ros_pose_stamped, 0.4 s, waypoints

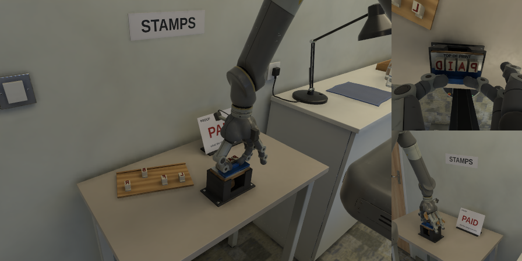R 488 91 104, 0 2 -100, 2 -100 -2, 29, tips 0 -29 158, 30 100 174, 0 23 160, -30 101 173. Base. Camera 0 613 599, 71 -53 -47, -59 -81 2
pose: {position: {x: 0.4881, y: 0.0914, z: 0.1037}, orientation: {x: -1.000, y: -0.009, z: -0.001, w: 0.011}}
gripper: {position: 0.0291}
thumb: {thumb_x: 0.0000, thumb_y: -0.0292, thumb_z: 0.1583}
index: {index_x: 0.0303, index_y: 0.1004, index_z: 0.1735}
middle: {middle_x: 0.0000, middle_y: 0.0232, middle_z: 0.1598}
ring: {ring_x: -0.0303, ring_y: 0.1008, ring_z: 0.1734}
base: {forward: 0.0000, left: 0.0000, turn_left: 0.000}

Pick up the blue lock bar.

pose: {position: {x: 0.4882, y: 0.0915, z: 0.1018}, orientation: {x: -1.000, y: -0.009, z: -0.001, w: 0.011}}
gripper: {position: 0.0145}
thumb: {thumb_x: 0.0000, thumb_y: -0.0256, thumb_z: 0.1570}
index: {index_x: 0.0303, index_y: 0.1011, index_z: 0.1730}
middle: {middle_x: 0.0000, middle_y: 0.0186, middle_z: 0.1582}
ring: {ring_x: -0.0303, ring_y: 0.1004, ring_z: 0.1736}
